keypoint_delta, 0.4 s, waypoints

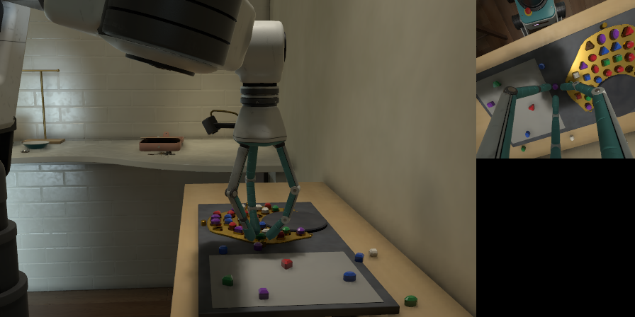R 35 257 776, 1 100 0, 72 0 69, 22, tips 0 -17 200, 15 9 199, -15 9 200. Base. Camera 301, 0 17 98, 100 0 0

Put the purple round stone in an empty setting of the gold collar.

R498501499496499497503499503t500500500i500500500m500500500
